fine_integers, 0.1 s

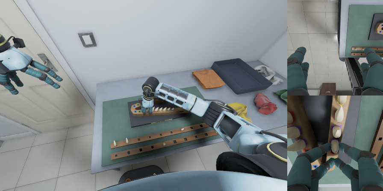R 470 -100 108, -1 11 -99, -100 0 1, 9, tips 19 -13 130, 19 12 130, -19 4 130, -19 -6 130. L 469 301 430, 0 0 -100, 0 -100 0, 112, tips 19 66 131, 19 -66 131, -19 -66 131, -19 66 131. Base. Head -12 52. Camera 127 -15 711, 60 -13 -79, -21 -98 0
47031,-9996,10791,-21642,21733,1226,889,1856,-1263,13018,1857,1245,13040,-1857,394,13029,-1857,-632,13034,46868,30141,42974,-31410,2,29,11170,1857,6610,13104,1857,-6610,13103,-1857,-6609,13103,-1857,6614,13101,0,0,0,-2097,9075

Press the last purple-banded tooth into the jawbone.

47008,-10023,9583,-21644,21737,1222,0,1856,797,11945,1857,-1832,11150,-1857,-2583,10896,-1857,2389,10955,46863,30138,42976,-31415,1,17,11170,1857,6610,13104,1857,-6610,13103,-1857,-6609,13103,-1857,6614,13101,-7,-3,0,-2099,9074
